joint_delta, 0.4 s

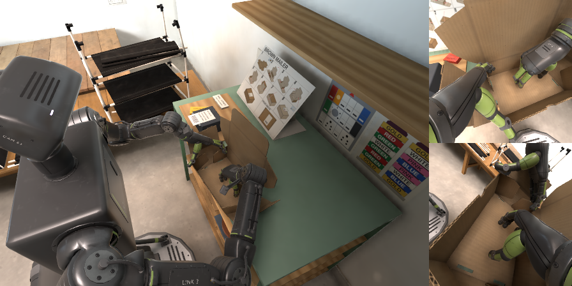R joints 52 14 -58 80 76 -75 -48, 454 43 797, 1 0 -100, -15 99 0, 70, tips 15 5 125, 24 90 126, 6 89 125, -10 40 66, -22 39 59. L joints 9 39 -15 130 41 -77 57, 409 158 850, -2 -51 -86, -99 -11 9, 96, tips 15 35 107, 21 -129 108, 6 -129 109, -14 -132 104, -31 -125 84. Torso joints 377. Base. Camera 206 -403 1611, 26 62 -74, 92 -39 -1

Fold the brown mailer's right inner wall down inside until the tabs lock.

R500496491490492497502504t499500500i499497500m499510502r500500500l500500499 L435447483530330544538500t500500500i500500500m495501501r504506503l500500499 B500500500
